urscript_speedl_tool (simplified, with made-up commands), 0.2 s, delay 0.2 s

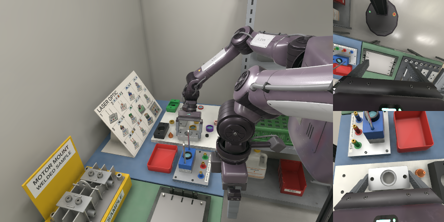R 42 759 898, -13 86 -48, -96 0 27, 104. L 108 479 350, 0 100 0, -12 0 -99, 110. Base. Camera 782, -5 56 83, 100 9 0

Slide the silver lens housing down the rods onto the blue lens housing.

right: speedl(in_tool([0.075, -0.024, -0.088, -0.12, 0.00, 0.23]), a=5)
right: rq_move(38)
left: speedl(in_tool([0.002, 0.001, -0.001, 0.00, 0.00, 0.00]), a=5)
left: rq_move(0)
set_base([0.000, 0.000, 0.00])
